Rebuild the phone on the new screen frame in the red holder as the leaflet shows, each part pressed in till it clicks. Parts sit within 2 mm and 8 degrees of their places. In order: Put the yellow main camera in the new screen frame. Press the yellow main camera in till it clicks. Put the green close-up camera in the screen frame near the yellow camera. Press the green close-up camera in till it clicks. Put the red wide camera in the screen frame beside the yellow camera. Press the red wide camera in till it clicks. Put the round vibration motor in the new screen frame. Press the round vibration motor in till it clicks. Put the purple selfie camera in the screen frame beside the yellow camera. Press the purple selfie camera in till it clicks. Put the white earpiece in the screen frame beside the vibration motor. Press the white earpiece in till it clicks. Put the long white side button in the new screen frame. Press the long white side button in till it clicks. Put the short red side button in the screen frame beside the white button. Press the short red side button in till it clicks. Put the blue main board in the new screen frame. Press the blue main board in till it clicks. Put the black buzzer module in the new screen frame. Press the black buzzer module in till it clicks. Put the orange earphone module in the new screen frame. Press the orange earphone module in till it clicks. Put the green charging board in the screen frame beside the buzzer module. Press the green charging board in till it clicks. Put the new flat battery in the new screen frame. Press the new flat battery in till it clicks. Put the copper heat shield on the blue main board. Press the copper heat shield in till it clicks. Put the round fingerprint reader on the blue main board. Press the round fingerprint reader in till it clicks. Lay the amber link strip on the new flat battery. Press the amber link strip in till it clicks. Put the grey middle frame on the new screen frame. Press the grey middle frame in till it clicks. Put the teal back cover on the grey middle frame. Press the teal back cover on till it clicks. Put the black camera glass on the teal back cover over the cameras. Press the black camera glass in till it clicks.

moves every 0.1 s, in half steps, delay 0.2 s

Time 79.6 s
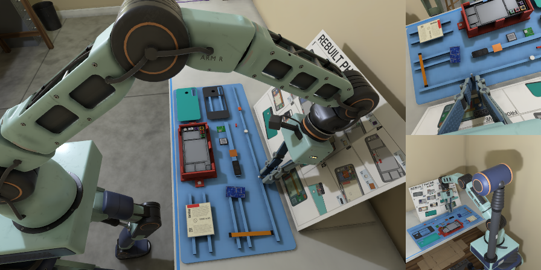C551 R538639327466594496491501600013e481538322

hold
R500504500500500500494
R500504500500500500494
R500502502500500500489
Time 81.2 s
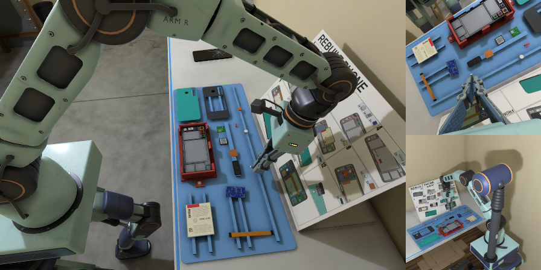C551 R530631331476597497518507598003e471526324

R426490530484558478500
R426494530486556479500
R426496530486556479500
R424498529484558478500
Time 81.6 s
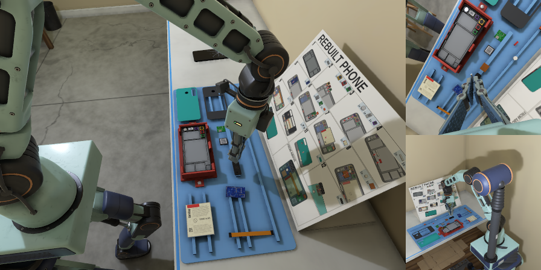C551 R514628338492599493558510581003e450511329

R426500530484558478500
R426504530486558479500
R427506528486556479500
R429510528486554481500
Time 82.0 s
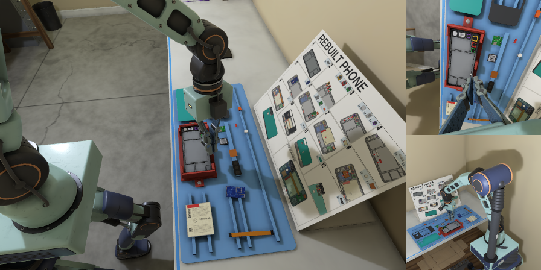C551 R498627344505599484587504549003e432504331

R431512528487548483500
R444516523492530488500
R462516515497512495500
R480512506
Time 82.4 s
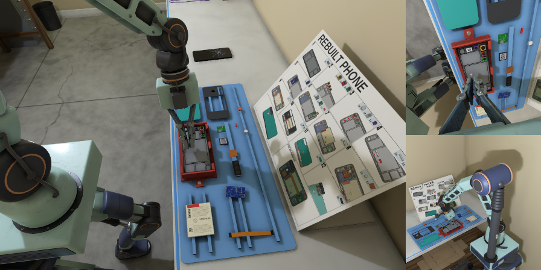C551 R483630351511595472599493515003e422503334

R493504503502502502500
hold
R502500500
hold
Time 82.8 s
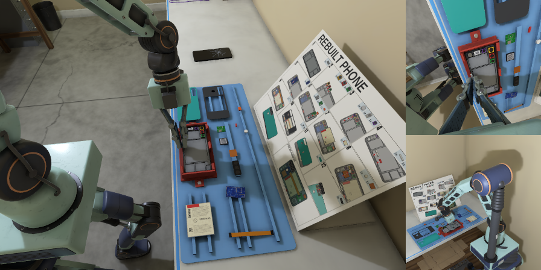C551 R479632352510595471599493512003e421503336

R500504500
R500506500
R500506500
R500504500
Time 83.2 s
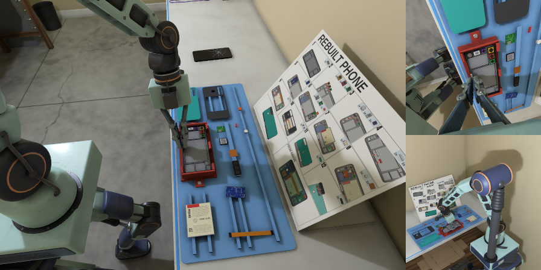C551 R479632352510595471599493512003e421503336

R498504500
R498506500
R500504500
hold
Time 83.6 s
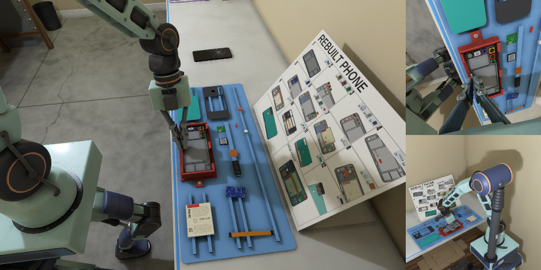C551 R479633352510595471599493512003e421504337

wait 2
R500500500500498500510
R500500500500498500503
R500496500502500500500
R500490502505500503500
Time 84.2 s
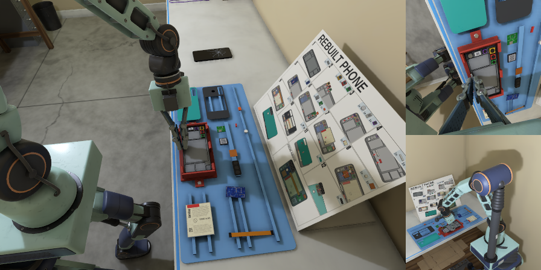C551 R479634352510595471599493512004e421504337

R500490502513500507500
R502496502520500510500
R502500502526500512500
R502500502528500514500
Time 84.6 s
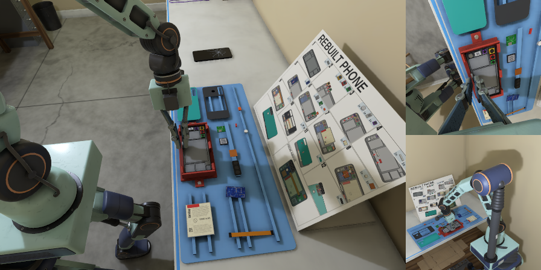C551 R479632352507597478599495512008e422502332

R504498503524500511500
R502498502519500508500
R500498502511500504500
R500498502505500503500
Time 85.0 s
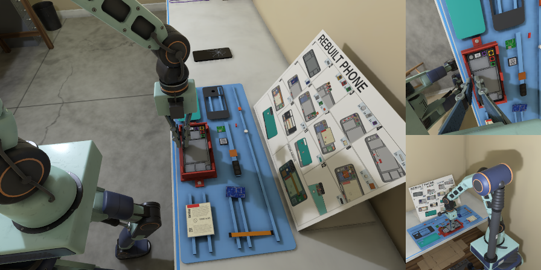C551 R480632353499600494599501512008e424501327

hold
hold
hold
R514502501500500500540
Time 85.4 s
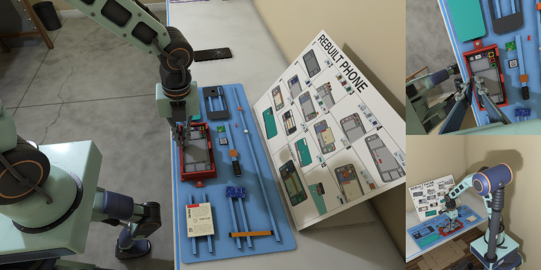C551 R480632353497600500599503512008e425501326

R530504502500500500540
R538504504500500500540
R536504505500500500540
R522508503500500498529
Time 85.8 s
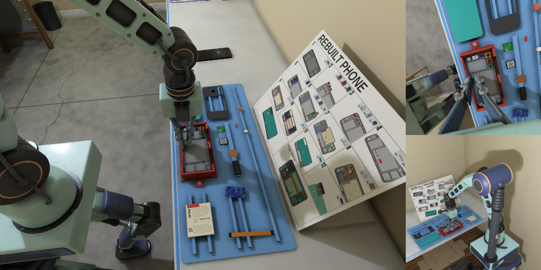C551 R483632353497600500599503512014e426502327

R508512502
R500512500
R500512500
R500516500
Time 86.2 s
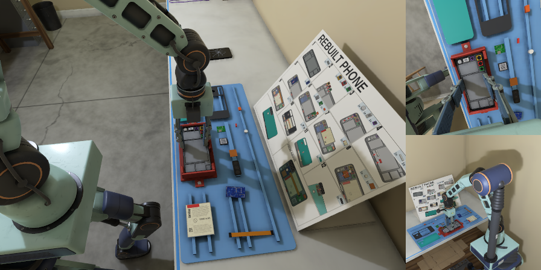C551 R488633354497600500599503512054e430503330

R500520500
R500522500
R500524500
hold
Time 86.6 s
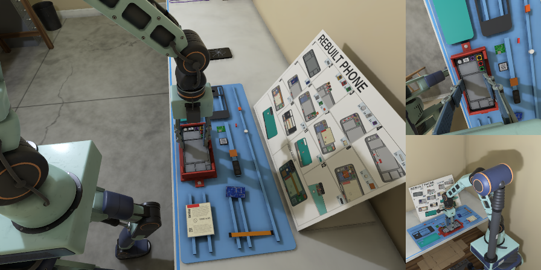C551 R488634354497600500599503512055e430504331

R500522500
R500514500
R500506500
R500504500
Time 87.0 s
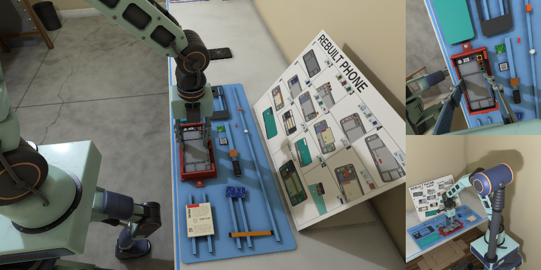C551 R488634354497600500599503512055e431504331

hold
hold
R509490506502502498460
R523478515506504499460
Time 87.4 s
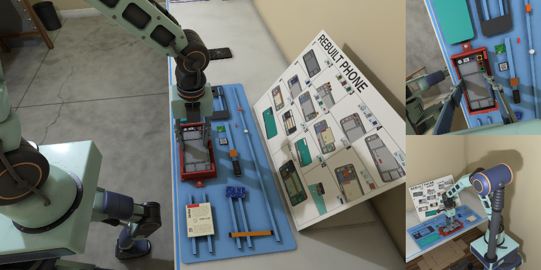C551 R488634354497600500599503512054e430504331

R550476533516506499460
R571484550523510499468
R586494559527512499500
R589502562529512500500
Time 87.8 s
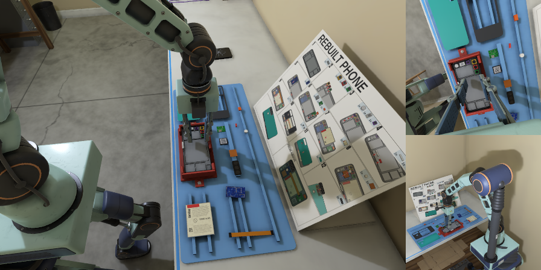C551 R493630358498600506600502510029e432504330

R590512560529510498500e565534520
R580522556527510497500e562536517
R559526541519508498500
R536526524511504498500
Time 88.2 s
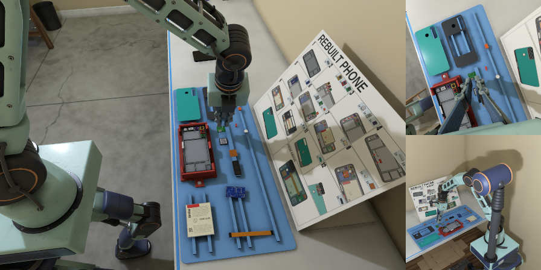C551 R514631372499596527600501501010e448512335

R516516512
hold
hold
hold
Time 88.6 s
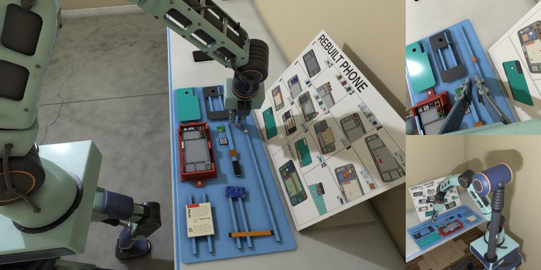C551 R521635376500594534600500498010e453516336

R500496500498492498500
R498492502497480495500
R498492502493460492500
R498498500489444492500
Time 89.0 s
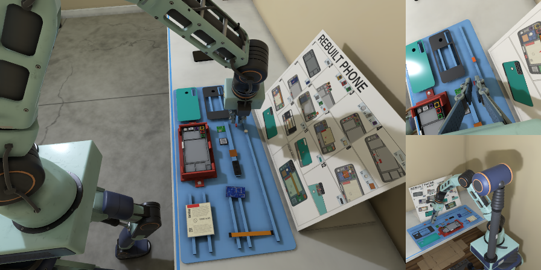C551 R521635376500594533600499502010e453515336

R500502498488438489500
R500504500488436489500
R500502498488434489500
R500502500488434489500
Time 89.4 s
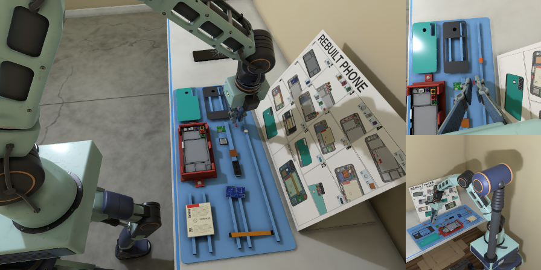C551 R521634376495597525591494542010e455518338

R498502498488436487500
R498502500490436488500
R500500500490436490500
R500502498488436489500
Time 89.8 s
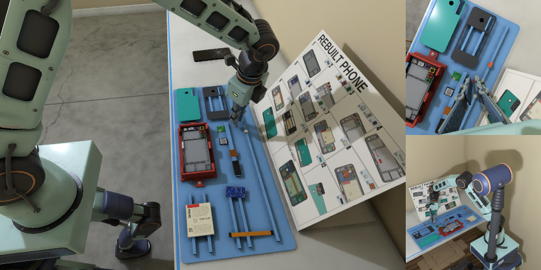C551 R520635376494599513559493580010e455519340

R500502500488436489500
R500500500490436490500
R500500498491434496500
R500502498491436502500
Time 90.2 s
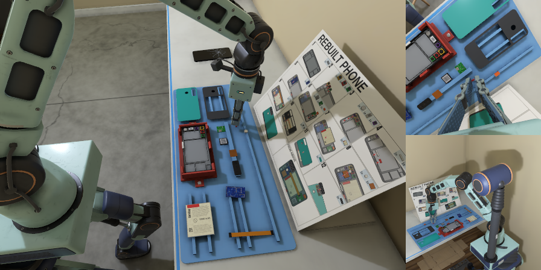C551 R520635376497600503521498598010e455519341

R500502500493436505500
R498502500494434507500
R500500500494434507500
R500502498492434507500
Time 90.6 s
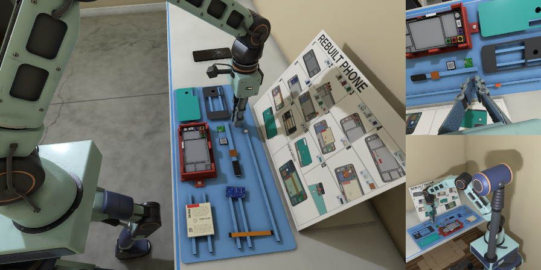C551 R521635376497600495472504596010e457520341

R500502500492434507500
R500502500494434507500
R500500498494434509500
R500500500492436507500
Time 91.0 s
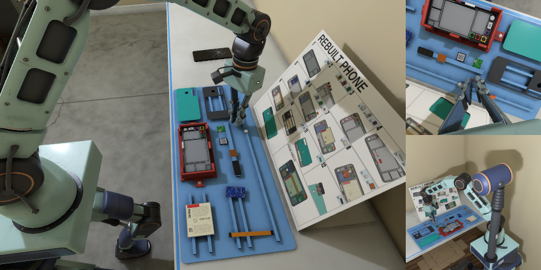C551 R520635376496599488425505566010e460523341

R500502500492436507500
R500502500494440507500
R500502498497452505500
R500502500497468504500
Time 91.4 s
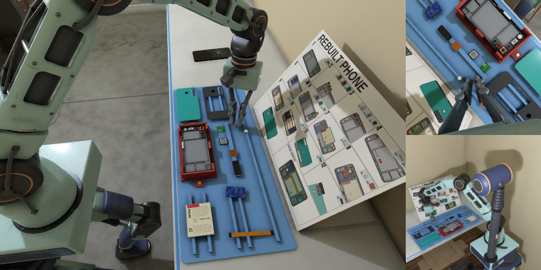C551 R521635375498598481404503529010e461524341

R500500500498484502500
hold
hold
hold
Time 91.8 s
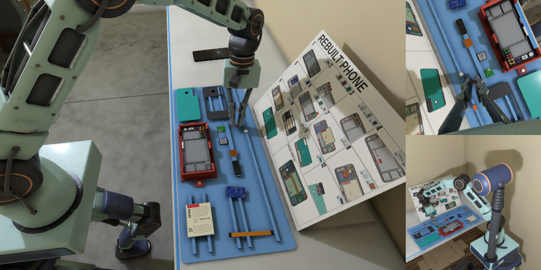C551 R521636375500598478400500502010e462525341

R500504500e496500507
R502510498
R502512498
R502512500
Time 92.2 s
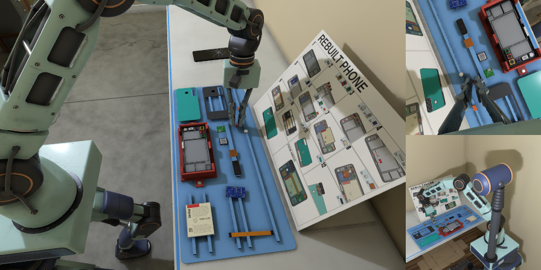C551 R521636375500598478400500502010e462525341

R500510500
R500508500
R500506500
hold
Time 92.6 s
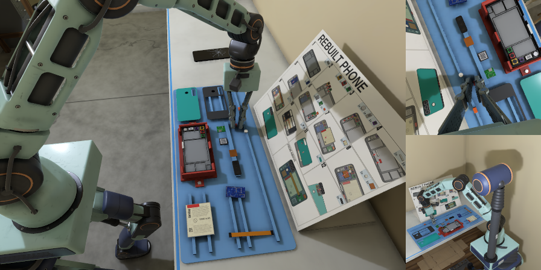C551 R521639375500598478400500503010e462526342

hold
R500502500500500500495
R500502500500500500495
R500502500500500500492
hold
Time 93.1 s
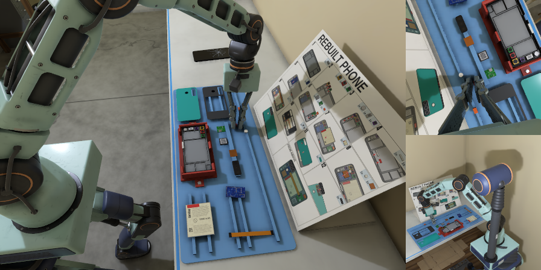C551 R521639375500598478400500503004e462526342

hold
hold
hold
hold
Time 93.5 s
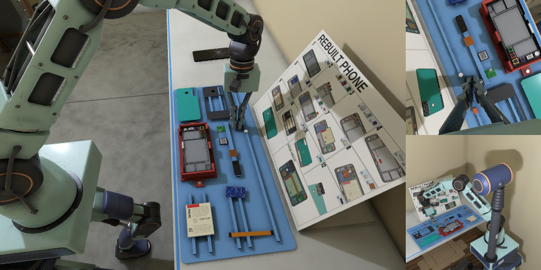C551 R521639375500598479400501503003e462526342

R498488500500506500500
R496474497500516498500
R489468494505536495500
R482472488508554493500
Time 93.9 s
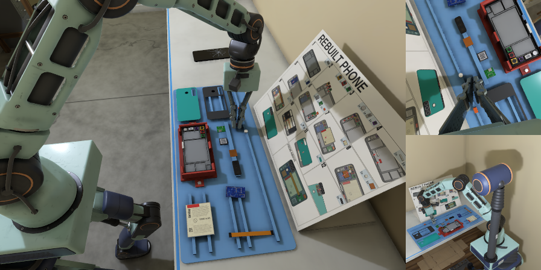C551 R521637375499598479400501508003e461525342

R477476485507562495500
R475480483507564495500
R473486482506564493500
R472488480506564493500
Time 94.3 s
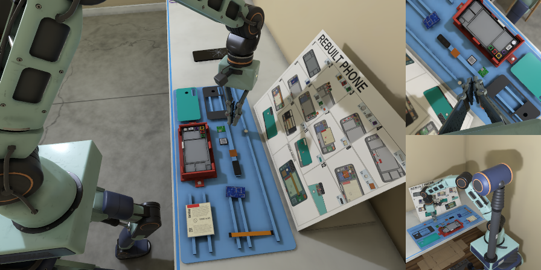C551 R516631372496599485413504550003e456518338

R470490479507564495500
R472492478507564495500
R472492480508566493500
R470494479508566493500
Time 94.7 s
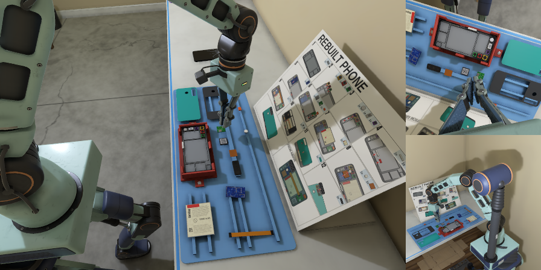C551 R511629368496600492441504581003e451514335

R468496477508564493500
R470496477507564495500
R470496479506564499500
R472498480507564504500
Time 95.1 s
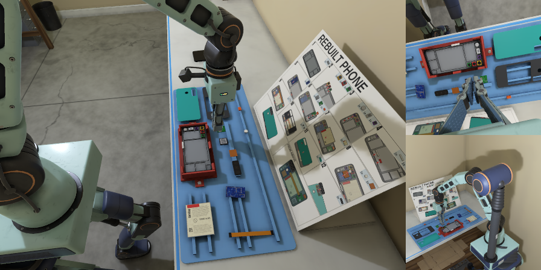C551 R504628363499600499487501599003e442508331

R470500479509566506500
R470498479509564506500
R468500479509564506500
R470502479509564506500
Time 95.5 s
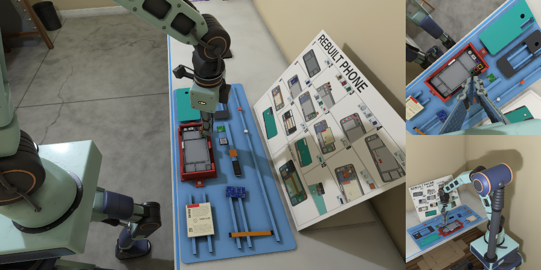C551 R497628359499600506535495594003e436504326

R470502477509564508500
R470502477509564508500
R470504477507564506500
R472506480507562506500
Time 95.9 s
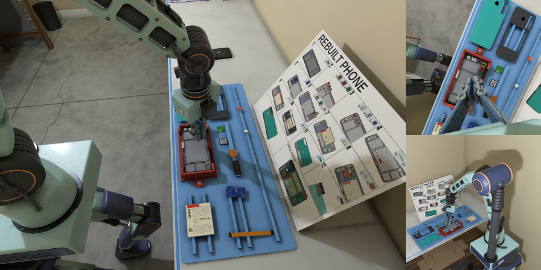C551 R490628354499599515579491561003e429500320

R472506480509562506500
R472508478509558506500
R470514477505538503500
R473518480500516502500
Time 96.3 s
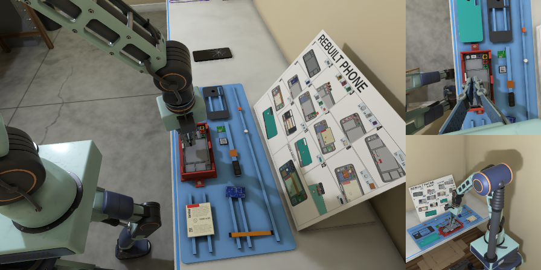C551 R483629349504598521598492519003e422498314

R484512488
R495504497500500500500
hold
hold
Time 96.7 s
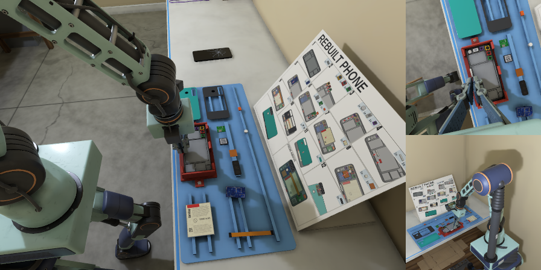C551 R480632347505598521599493512003e421498313

hold
R502502500
R502506500
R502506500
R500506500
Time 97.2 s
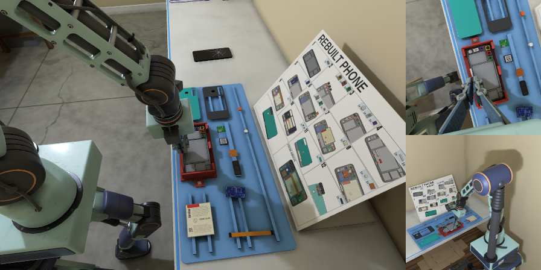C551 R480632347505598521599493512003e421498313

R500506500
hold
R500502500
R500502500
